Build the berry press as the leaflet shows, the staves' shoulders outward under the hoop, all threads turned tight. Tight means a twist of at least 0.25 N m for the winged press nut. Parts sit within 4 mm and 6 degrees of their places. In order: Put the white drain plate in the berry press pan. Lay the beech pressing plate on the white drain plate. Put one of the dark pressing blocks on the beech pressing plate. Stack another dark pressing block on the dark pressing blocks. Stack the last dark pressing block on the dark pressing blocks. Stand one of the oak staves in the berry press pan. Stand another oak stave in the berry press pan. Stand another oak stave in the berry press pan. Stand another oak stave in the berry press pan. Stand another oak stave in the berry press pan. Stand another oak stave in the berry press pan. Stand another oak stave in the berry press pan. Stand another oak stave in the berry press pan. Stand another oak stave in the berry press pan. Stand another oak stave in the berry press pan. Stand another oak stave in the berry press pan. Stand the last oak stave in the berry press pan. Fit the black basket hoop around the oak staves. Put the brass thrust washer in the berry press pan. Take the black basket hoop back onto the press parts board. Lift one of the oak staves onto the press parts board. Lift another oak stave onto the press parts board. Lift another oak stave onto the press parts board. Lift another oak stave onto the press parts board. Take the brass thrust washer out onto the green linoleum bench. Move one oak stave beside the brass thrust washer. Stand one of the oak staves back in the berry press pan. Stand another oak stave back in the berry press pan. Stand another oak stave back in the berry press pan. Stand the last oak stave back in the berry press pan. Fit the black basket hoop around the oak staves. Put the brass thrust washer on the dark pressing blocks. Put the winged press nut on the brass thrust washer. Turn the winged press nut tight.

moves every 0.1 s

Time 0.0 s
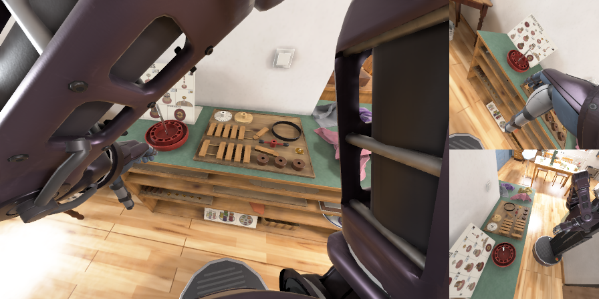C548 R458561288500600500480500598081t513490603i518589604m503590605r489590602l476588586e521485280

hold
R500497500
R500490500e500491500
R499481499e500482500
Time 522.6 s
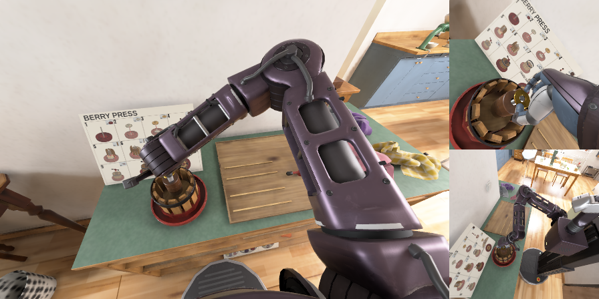C548 R457597316500600500452500588017t514518591i514559592m505537556r492534550l482534545e528524315

R499505500
R500504499
hold
hold
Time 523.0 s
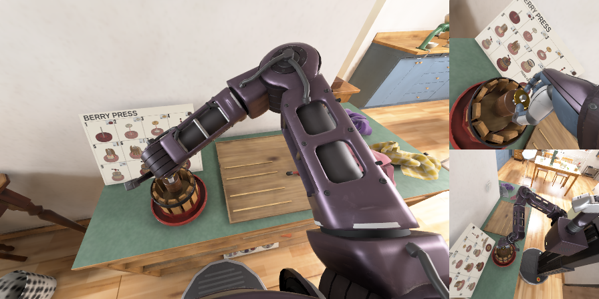C548 R457598315500600500452500588017t514518591i514559592m505537556r492534550l482534545e527525315

hold
R499503500
R499506500
R499509500
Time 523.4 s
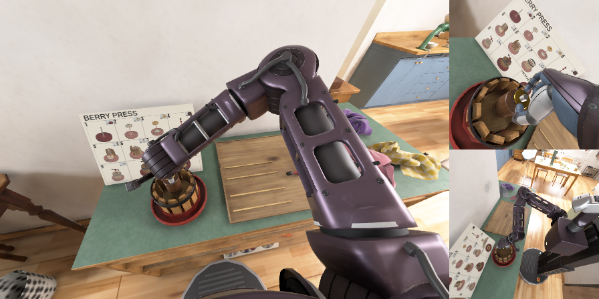C548 R457600316500600500452500588017t514518591i514559592m505537556r492534550l482534545e527526315

R500510499
R500509499
R500506499t500502499i500497498
Rt500501500i500499500
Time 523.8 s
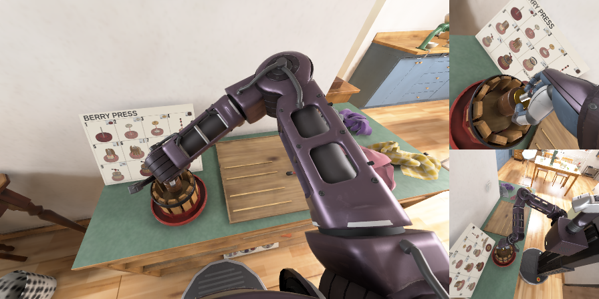C548 R457602316500600500452500588018t515518591i514559592m505537554r492534550l482534545e526528316

R499503499t500499500i500501500
Rt499496500i500504500
Rt499494500i500506500
Ri499507500m500501503r500500502l500500501
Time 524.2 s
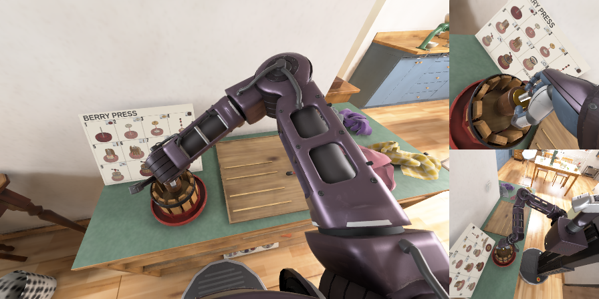C548 R457603316500600500452500588024t514513591i514563592m505537555r492534550l482534545e526529316

Rt499498500i499504500m500500505r500499503l500500502
Rr500498503l500500503
Rm500500505r500499502
Rm500500505r500500502
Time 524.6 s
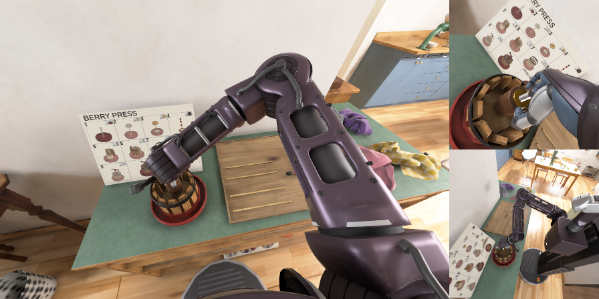C548 R457603316500600500452500588027t513512591i513566592m505537560r492533553l482534548e526529316

Rm500501506l500500501
Rm500500506
Rr500501501l500499502
hold
Rm501501501
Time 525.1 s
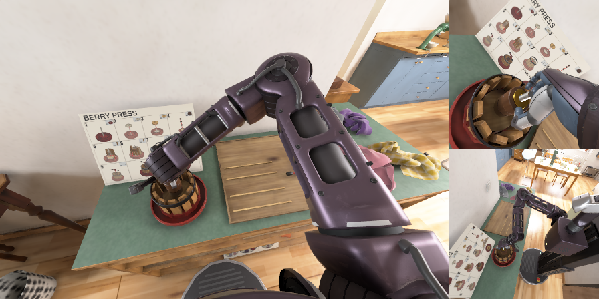C548 R457603316500600500452500588027t513512591i513566592m505537566r492534555l482533550e526529316

Rm501501500
R499496499m500501499
R499491499
R498483499m500499499
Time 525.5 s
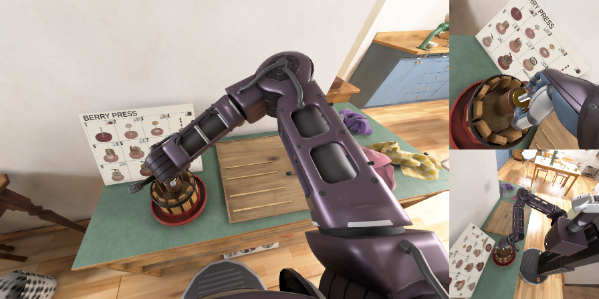C548 R457602316500600500452500588027t513512591i513566592m505538566r492534555l482533550e527528316

R499476499m500499497e505483495
R500474499e506480494
R500477499e505483494
R500485499
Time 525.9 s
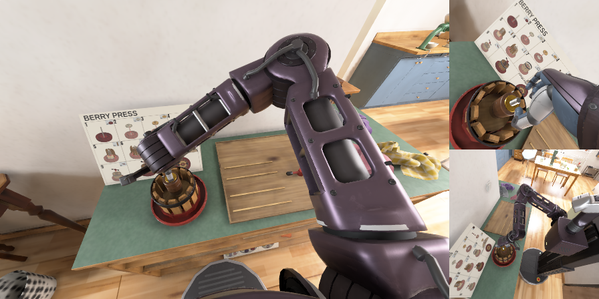C548 R457593316500600500452500588027t513512591i513566592m505537563r492534555l482533550e528521314

R499493500
hold
hold
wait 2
Rt500499503i500503504m500500503
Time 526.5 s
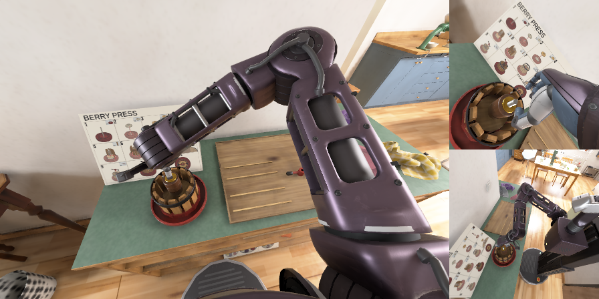C548 R457591316500600500452500588027t513512591i513566592m505537563r492534555l482533550e529520313

Rt501493510i501510511m499504519
Rt501485512i503517512m499518535
Rt499480508i505518507m500546536
Rt500486503i505509502m501544522
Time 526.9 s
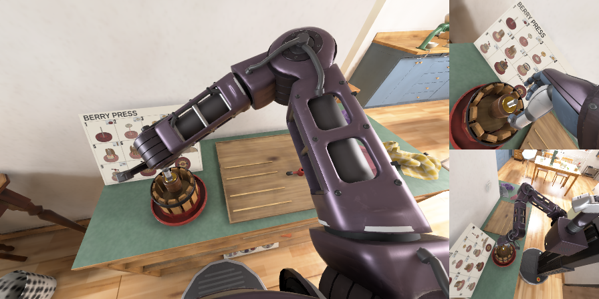C548 R457591316500600500452500588060t514498603i516585605m504555599r492534555l482533550e529520313

Rt499493500i504503500m501533506
Rt499497500i502501500m501515500
hold
Ri500501500
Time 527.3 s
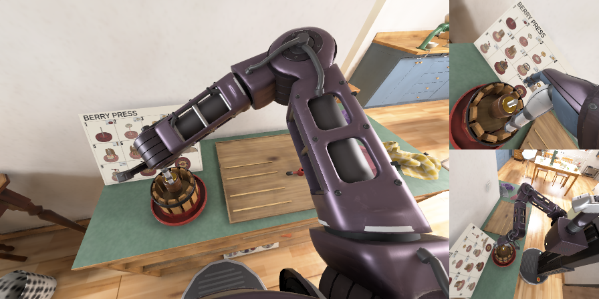C548 R457591316500600500452500588081t513490603i520589604m505588605r492534555l482533550e529520313

R501500499t500506501i500494501m500494500
R506501500t500513501i500488501m500488500
R515504502500501499500i500488500m500488500
R528507506501502498500t500509501m500488500
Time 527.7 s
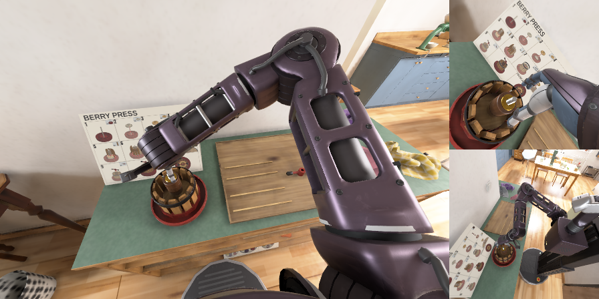C548 R460592316500600500452500588066t512499604i520577606m505579605r492534555l482533550e531520314

R541510509501503497500t500506500i500492499m500490500e531500502
R552513511502504497500i500495500m500495500
R560516512502504496500t500502498i500495500m500497500
R565518513502505495500t500498500m500497500e554509498
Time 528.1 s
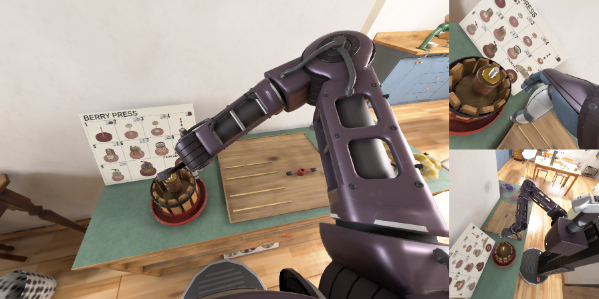C548 R475596320503600502456500590052t512506605i520570605m505570605r492534555l482533550e546522315

R566517514502505495500t500504500i500495500m500495499r500500499l500500498e555509493
R566517514502505495500t500502500i500499500m500499500r500500501l501500500e556510489
R565517514502505495500t500507500i500498500m500499500r500500499l500500499e557513485
R565517514501505495500t500502500i500502500m500502500r500500501l500500501e557517480
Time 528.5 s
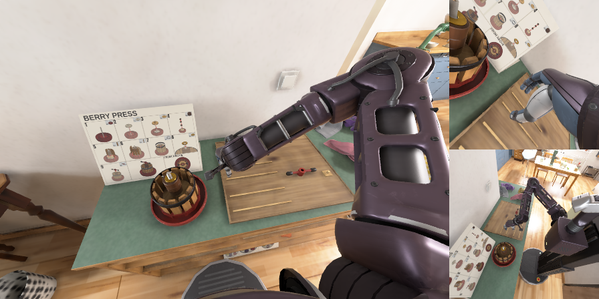C548 R504603327510599504462500592046t513509605i520567605m505567605r492534555l482533550e568526311

R565517514501505495500e565531473
R565517514502505495500e565539467
R566518514502505495500e563543459
R565517515502505495500e553539455
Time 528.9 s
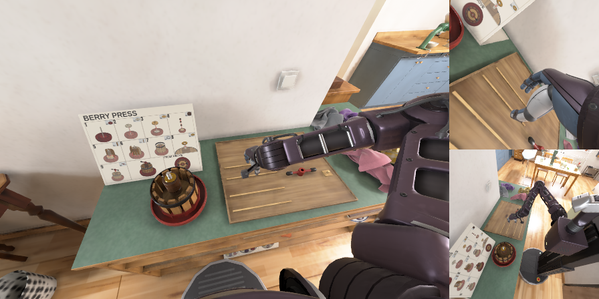C548 R529610333516599505468500595046t513510605i520569605m505569605r492534556l482533550e592540299

R566517515502505495500e545535452
R565516514502505495500e536526454
R565516514501505495500
R565517515501505495500
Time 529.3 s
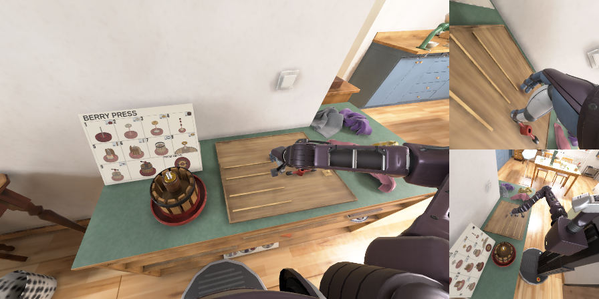C548 R555616339523597506474500597046t513510605i520569605m505569605r492534556l482533550e607550282

R564517515501505495500
R558515513502504495500
R549512511502504496500
R536509508501503497500
